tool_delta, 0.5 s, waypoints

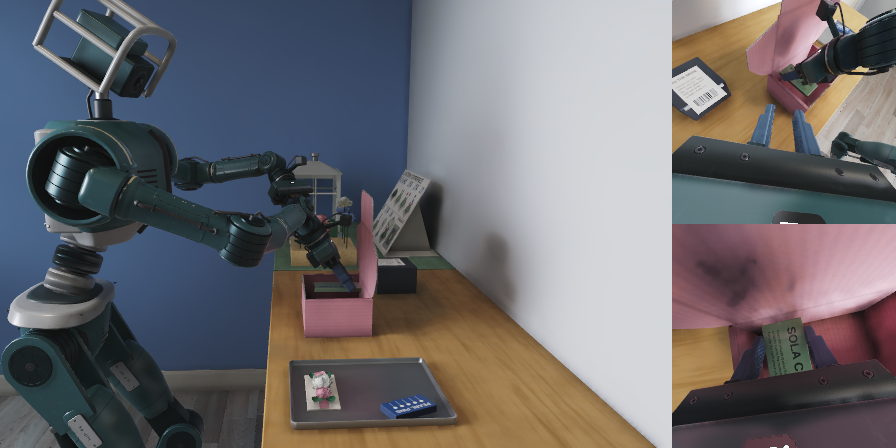R 35 392 1395, 58 82 5, 8 0 -100, 54. L -74 264 1565, 49 62 -61, -78 -1 -63, 26. Base. Camera 473, 0 18 98, 100 -1 0

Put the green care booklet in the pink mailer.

R466500550500500500486 L500500500 B500500500
